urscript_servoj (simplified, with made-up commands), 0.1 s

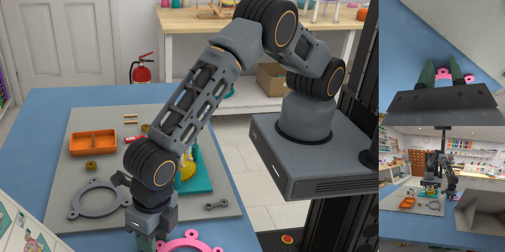R joints -35 49 81 -1 51 76, 506 305 16, 0 -2 -100, -65 -76 1, 33. Torso joints 510. Base. Camera 529 799 573, -15 -84 -52, -99 16 3
servoj([-0.6062, 0.8571, 1.4064, -0.0225, 0.8882, 1.3346])
rq_move(165)
set_torso([0.510])
set_base([0.000, 0.000, 0.0000])

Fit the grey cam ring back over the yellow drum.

servoj([-0.5680, 0.8220, 1.4112, -0.0111, 0.9152, 1.3325])
